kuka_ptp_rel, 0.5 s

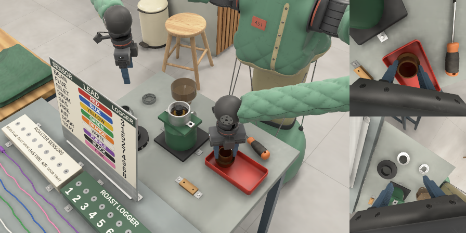R joints 107 61 -93 116 103 -97 -66, 669 -306 222, 0 0 -100, -84 -54 0, 78. L joints 114 35 -122 115 -78 67 -69, 686 96 51, 0 0 -100, -63 78 0, 49. Torso joints 512. Camera 1343 394 989, -55 -42 -72, -56 83 -5

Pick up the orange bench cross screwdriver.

L: PTP_REL {A1 -0.35, A2 -0.13, A3 -0.07, A4 -0.14, A5 -0.19, A6 -0.07, A7 0.04}
L: GRIP(60.2)
